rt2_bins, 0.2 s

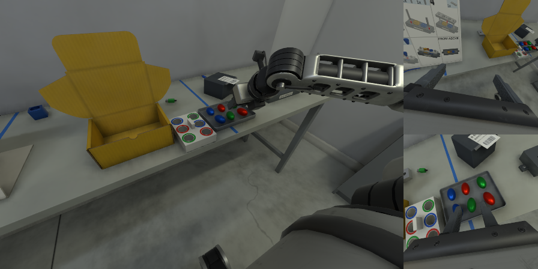R 441 -349 82, 66 -11 -75, -17 -99 0, 42. L 285 335 218, 72 -38 -58, -45 -89 2, 110. Base. Head -28 42. Camera 114 -39 336, 66 -35 -67, -47 -88 0

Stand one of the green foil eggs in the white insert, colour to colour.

0 132 129 121 127 127 118 159 128 128 128 128 128 128 0 128 128 128 128 128
